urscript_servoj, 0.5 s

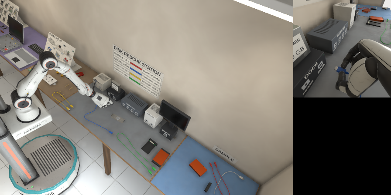R joints 11 36 119 61 -32 27, 674 -182 40, 50 13 -86, 22 -98 -2, 2, tips 23 51 154, 26 83 156, 9 64 89, -14 61 80, -31 59 72. Torso joints 564. Base. Camera -83 -1258 1550, 52 44 -73, 72 -69 11
servoj([0.2000, 0.6354, 2.0800, 1.0714, -0.5553, 0.4675])
rq_move(252)
set_thumb([0.023, 0.051, 0.154])
set_index([0.026, 0.083, 0.156])
set_middle([0.009, 0.064, 0.089])
set_ring([-0.014, 0.061, 0.080])
set_little([-0.031, 0.059, 0.072])
set_torso([0.564])
set_base([0.000, 0.000, 0.0000])

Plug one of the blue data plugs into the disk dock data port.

servoj([0.1870, 0.6860, 2.0149, 1.1064, -0.5526, 0.4442])
rq_move(255)
set_thumb([0.029, 0.074, 0.142])
set_index([0.030, 0.061, 0.143])
set_ring([-0.015, 0.062, 0.079])
set_little([-0.031, 0.059, 0.071])
